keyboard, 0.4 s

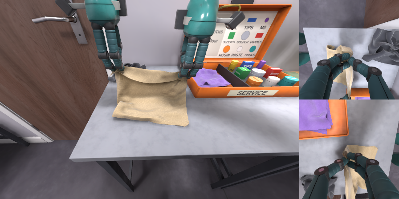R 99 132 258, 0 100 0, -1 0 -100, 0, tips 0 -10 145, 12 3 146, -12 2 146. L -87 111 261, 0 100 -1, 1 1 100, 0, tips 0 6 145, 12 -6 146, -12 -3 146. Base. Head 0 42. Camera 226, 0 67 74, 100 0 0

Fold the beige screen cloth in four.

R> f3 w4 L> a1 f4 w4
